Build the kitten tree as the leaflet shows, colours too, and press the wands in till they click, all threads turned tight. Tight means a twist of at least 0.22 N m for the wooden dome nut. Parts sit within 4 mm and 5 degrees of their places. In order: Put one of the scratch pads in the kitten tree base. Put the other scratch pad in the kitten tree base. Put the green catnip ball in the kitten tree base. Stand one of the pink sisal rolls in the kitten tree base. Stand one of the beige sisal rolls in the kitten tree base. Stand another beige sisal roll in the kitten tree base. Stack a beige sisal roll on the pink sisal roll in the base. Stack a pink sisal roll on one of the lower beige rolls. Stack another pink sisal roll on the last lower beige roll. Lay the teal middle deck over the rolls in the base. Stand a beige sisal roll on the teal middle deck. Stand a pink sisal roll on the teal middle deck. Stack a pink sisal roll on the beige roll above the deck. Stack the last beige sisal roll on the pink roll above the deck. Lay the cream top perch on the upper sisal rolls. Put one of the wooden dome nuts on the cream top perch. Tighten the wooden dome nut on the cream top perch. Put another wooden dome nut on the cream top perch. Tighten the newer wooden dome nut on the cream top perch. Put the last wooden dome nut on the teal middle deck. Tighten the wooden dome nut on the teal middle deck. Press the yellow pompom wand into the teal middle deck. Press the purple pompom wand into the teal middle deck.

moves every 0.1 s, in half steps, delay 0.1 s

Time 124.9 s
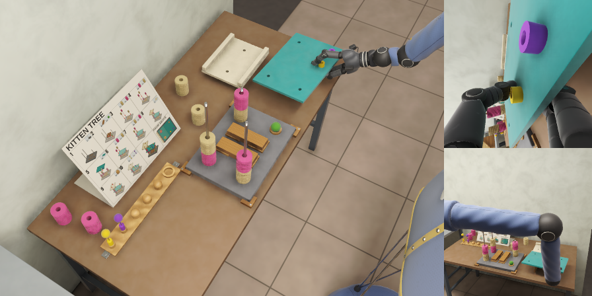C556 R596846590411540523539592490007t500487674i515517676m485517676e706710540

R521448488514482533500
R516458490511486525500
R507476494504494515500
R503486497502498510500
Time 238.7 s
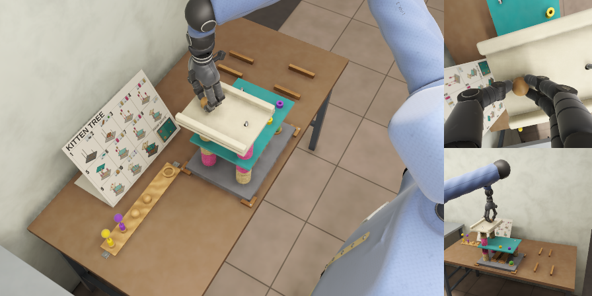C556 R485779490501600500557499418021t500479675i515521676m485525678e585658507

R500496496500598500500e505526509
R500496496500598500500
R498496495500596500500
R497494497500594500500e501524507
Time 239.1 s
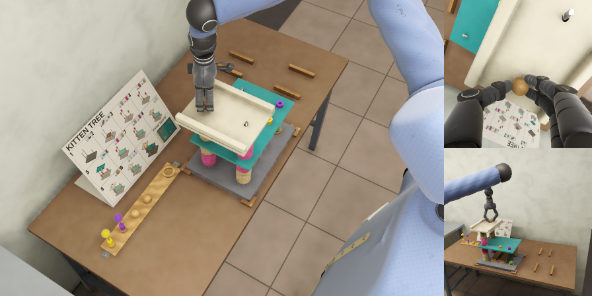C556 R486779489501600500486500401021t500479675i515521676m485525678e587663509

R497496497500594500500
R495496496502592501500e502520505
R495494496502592501500
R495496496500594500500e502520505
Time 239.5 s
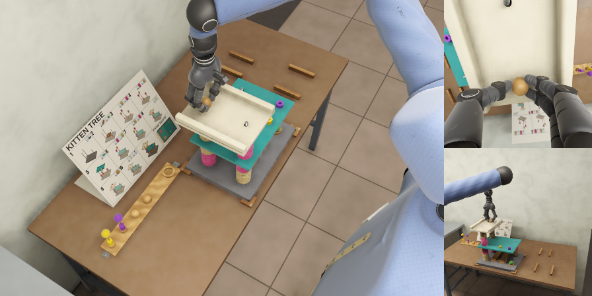C556 R486779488501600501425501434021t500479675i515520676m485524678e588668510

R496496498500594500500
R496494498500590500500e505514504
R496496498501586503500e500502500
R496496498502586501500
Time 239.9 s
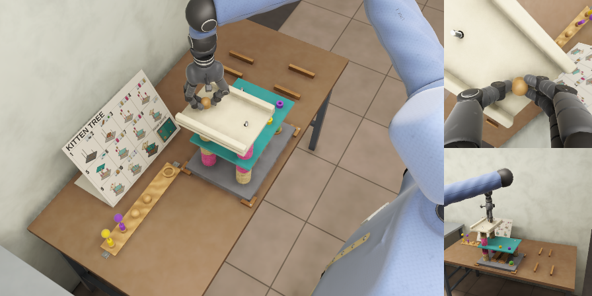C556 R486780488501600500400501497021t500478675i515520676m485524677e588671511

R496494500500586500500e498500499
R496496500500586500500t500509497i500495499m500490497e500498500
R496496498502588501500t500503499i500499500m500497499
R498496499502588501500t500499500i500501500m500501500e503514503
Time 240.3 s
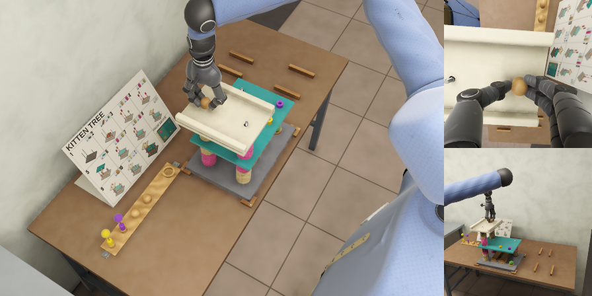C556 R485780487502600500419501559022t500478675i515520676m485524678e587670511

R500496500502558501500t500498500i500503500m500503500
Rt500498500i500504500m500504500
R501496498t500498500i500504500m500504500
R501496498500500500500m500502500
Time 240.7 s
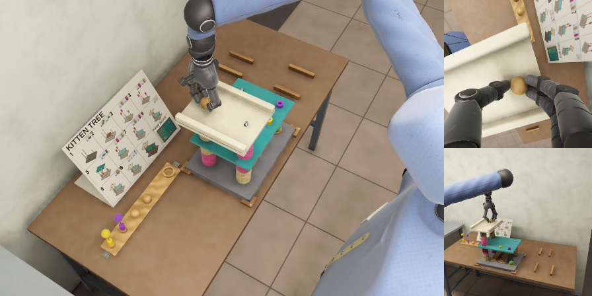C556 R485779488501600501444500583028t500474676i515523677m485527678e587672511

R499496497500496500500
R502498496500464500500
R503498497500428500500e503492499
R503498499500412500500
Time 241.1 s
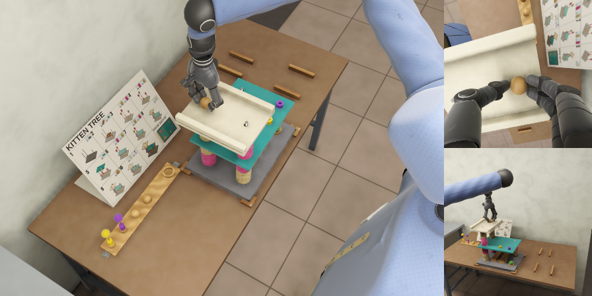C556 R485780488501600501429500571031t500473676i515525677m485528678e587672511

R501496498500408500500t500498500i500502500e501488498
R501496498500408500500t500497500i500503501m500501500
R501496498500408500500i500503501e503482497
R503498499500408500500t500498501
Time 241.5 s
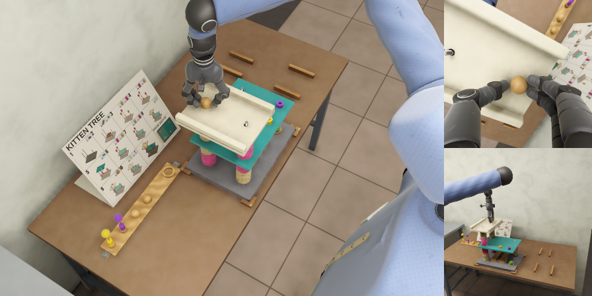C556 R485779488501600501400501509034t500471676i515527677m485529678e587668510

R500496500500406500500t500498501
R500496500500408500500i500501500e495488496
R500498500500408500500
R498496499500406500500e494482493
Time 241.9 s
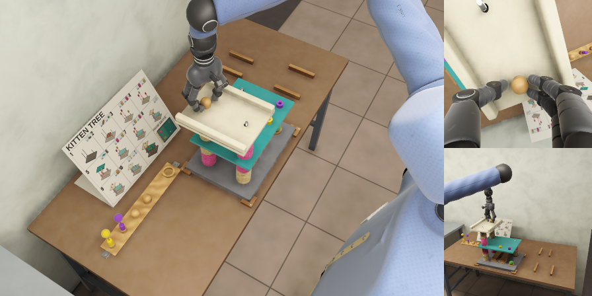C556 R486779489501600500419501441037t500469677i515529678m485529678e587664509

R498496499500408500500
R496496498500408500500e494480493
R498498499500406500500
R496496498500404500500
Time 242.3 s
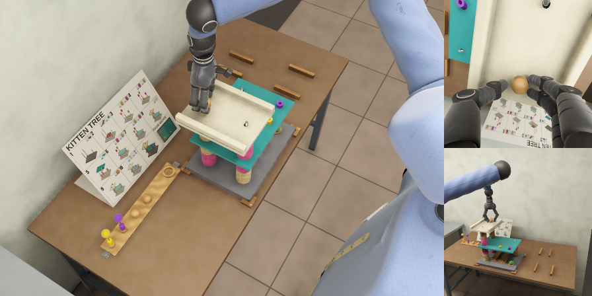C556 R485779489501600500477500403037t500469677i515529678m485529678e586659507

R497496497500404500500e491480491
R497496497500404500500
R497496497500404500500
R498498495500404500500e490480489
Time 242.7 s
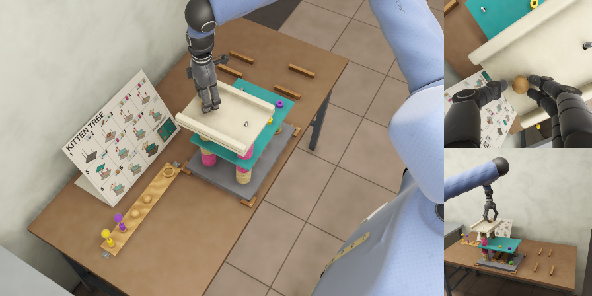C556 R484779489501600500548499413037t500469677i515529678m485529678e584654505

R498496495500402500500
R498496495500402500500e488478488
R498498495500404500500
R499496493499404502500e489474486
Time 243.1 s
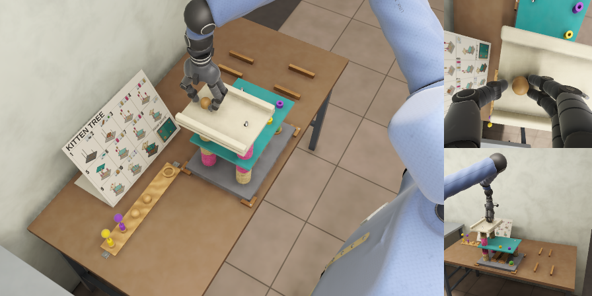C556 R484779489502600500595498469037t500469677i515529678m485529678e582649502

R499496493499402502500
R501496494500402500500
R501498494500404500500
R502498492500404500500e488476483
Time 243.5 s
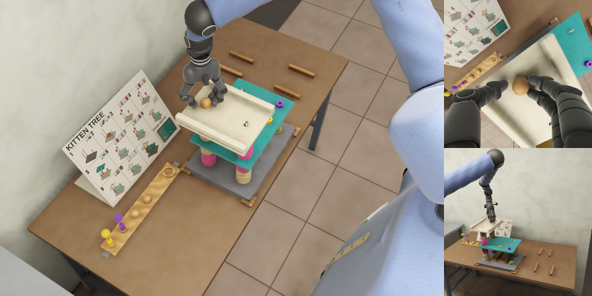C556 R484779488502600501591498542037t500469677i515529678m485529678e580642499

R503496493500404500500t500505500i500497501m500497501e487472481
R502496495500402500500i500496501m500496501e489472482
R502496495499404502500t500505500i500496500m500495500
R502496495499404502500t500504500i500494500m500494500
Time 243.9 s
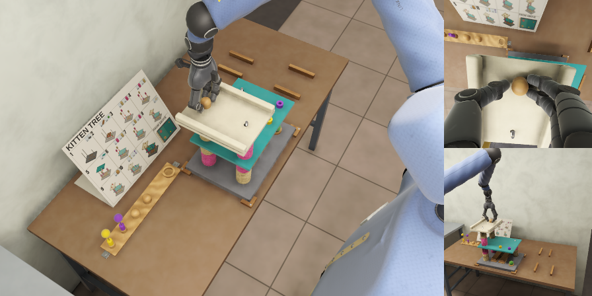C556 R484779488501600501539499592031t500473677i515527679m485527679e577636495

R502498495500410500500t500506498i500495498m500495498
R500496496500470500500t500513495i500490496m500490496e496506500
R497496497500548500500t500516494i500489496m500487495
R498496499500588500500t500509497i500494498m500490497
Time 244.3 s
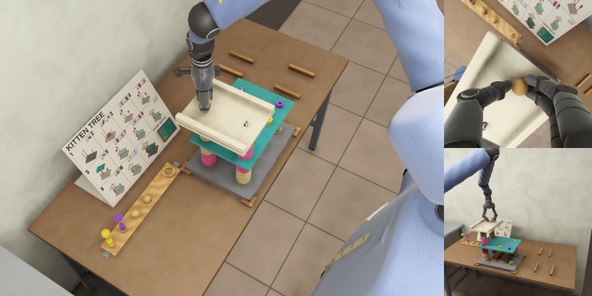C556 R485779488501600501496499600023t500478676i515522677m485525678e576632492

R498496499500600500500t500510496i500493498m500489496
R496496498500600500500
R498494499500596500500e505532518
R498496499500596500500
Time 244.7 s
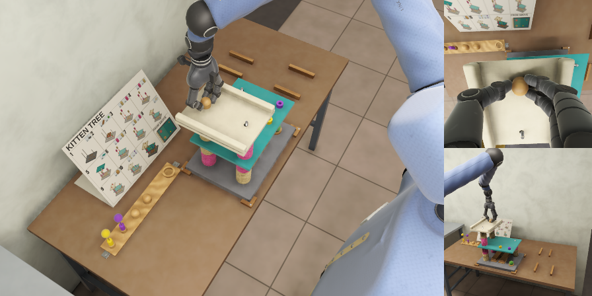C556 R484780488501600500562499579022t500478675i515521677m485524678e579640498

R498496499503596499500
R500494500503598499500t500511496i500492498m500488497
R500494500500598500500i500492497m500488496e509528515
R500496500500596500500
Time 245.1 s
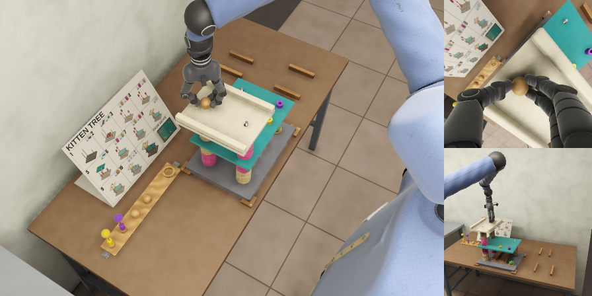C556 R484780489502600501599498516021t500479675i515521677m485524678e581646501

R501494498502596501500
R501494498502598501500
R501494498500598500500e508528512
R501494498500596500500
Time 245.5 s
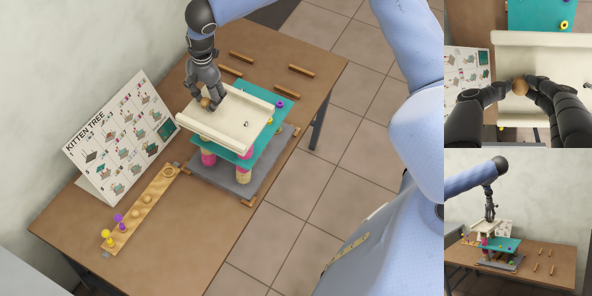C556 R484780489501600500578499437021t500479675i515521677m485524677e583653504

R501494498500596500500
R502494496500596500500e504528511
R500494496502596501500
R500494496502598501500e503524508
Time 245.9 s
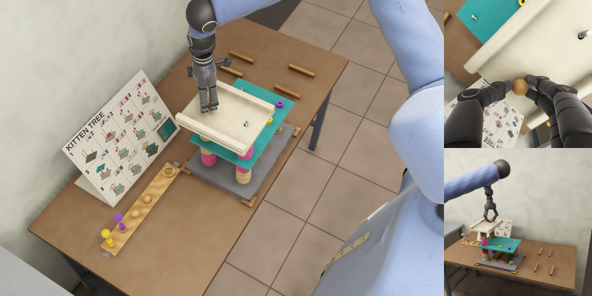C556 R485780489501600500516500401021t500479675i515521677m485524677e585658507

R500494496500596500500
R500494496500594500500
R500494496500592500500e502518505
R498494495500592500500
